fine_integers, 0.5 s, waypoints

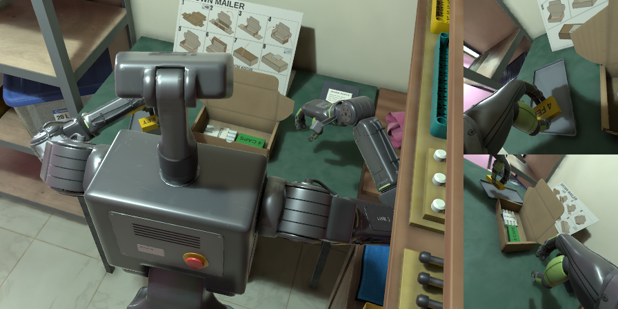R 491 -207 968, 10 12 -99, 70 69 16, 28, tips 15 25 124, 23 68 125, 7 68 126, -10 40 66, -22 39 59. L 495 245 913, -1 0 -100, -81 -58 1, 35, tips 15 -20 124, 23 -70 125, 7 -70 126, -10 -42 56, -22 -42 51. Base. Camera -447 -188 1889, 65 14 -75, 23 -97 2
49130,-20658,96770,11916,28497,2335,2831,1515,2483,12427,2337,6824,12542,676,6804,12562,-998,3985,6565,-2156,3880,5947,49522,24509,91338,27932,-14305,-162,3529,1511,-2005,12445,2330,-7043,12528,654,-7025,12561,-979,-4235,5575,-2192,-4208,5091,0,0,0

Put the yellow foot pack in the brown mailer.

49140,-20671,96758,11916,28499,2329,2828,1505,2428,12448,2339,6817,12544,679,6797,12566,-1003,3976,6564,-2140,3910,5930,52232,13944,94126,22903,-21416,-146,2047,1606,-3514,12151,2239,-6222,12357,626,-6209,12329,-989,-4255,5562,-2119,-4125,5156,-13,12,-2
